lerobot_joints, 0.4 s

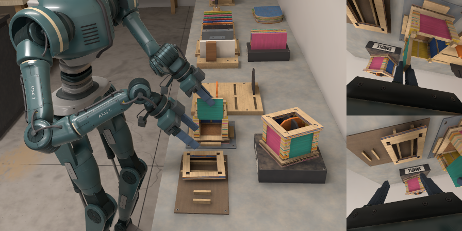R joints 30 38 -29 109 41 -71 14, 553 -197 131, 63 28 -73, -40 92 0, 82. L joints 43 -10 -48 87 -11 -107 62, 536 -18 148, 60 22 -77, -34 94 0, 7. Torso joints 486. Base. Camera 945 -1049 758, -41 76 -51, 90 44 -6
{"right_j1.pos": 30.0, "right_j2.pos": 38.1, "right_j3.pos": -28.8, "right_j4.pos": 109.0, "right_j5.pos": 40.6, "right_j6.pos": -70.8, "right_j7.pos": 13.6, "right_grip.pos": 75, "left_j1.pos": 43.2, "left_j2.pos": -9.7, "left_j3.pos": -48.3, "left_j4.pos": 86.8, "left_j5.pos": -11.3, "left_j6.pos": -106.9, "left_j7.pos": 62.2, "left_grip.pos": 7, "t1.pos": 486.3, "forward.pos": 0.0, "left.pos": 0.0, "turn_left.pos": 0.0}

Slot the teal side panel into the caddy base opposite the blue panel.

{"right_j1.pos": 30.0, "right_j2.pos": 38.1, "right_j3.pos": -28.8, "right_j4.pos": 109.0, "right_j5.pos": 40.6, "right_j6.pos": -70.8, "right_j7.pos": 13.6, "right_grip.pos": 75, "left_j1.pos": 42.6, "left_j2.pos": -9.4, "left_j3.pos": -48.4, "left_j4.pos": 86.7, "left_j5.pos": -11.5, "left_j6.pos": -106.3, "left_j7.pos": 62.4, "left_grip.pos": 0, "t1.pos": 486.3, "forward.pos": 0.0, "left.pos": -0.2, "turn_left.pos": 0.0}
